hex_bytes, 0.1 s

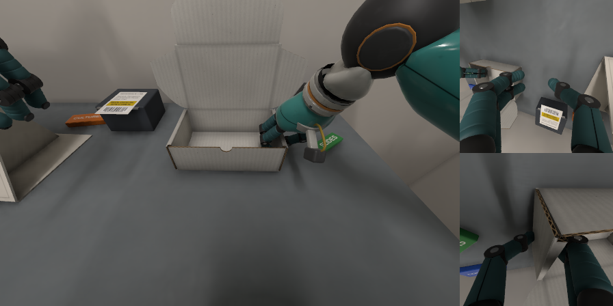R 103 231 262, -16 90 40, -99 -14 -8, 4, tips 0 -10 143, 12 12 146, -12 10 146. L -244 84 152, 35 94 6, -94 34 2, 37, tips 0 28 145, 12 -27 147, -12 -26 146. Base. Head 0 45. Camera 1018, 0 71 71, 100 0 0

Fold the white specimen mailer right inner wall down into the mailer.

800800800800800800FFF800800800800800800800800800800800800800800800B4C8008008008008008008008008007F07FF800800800
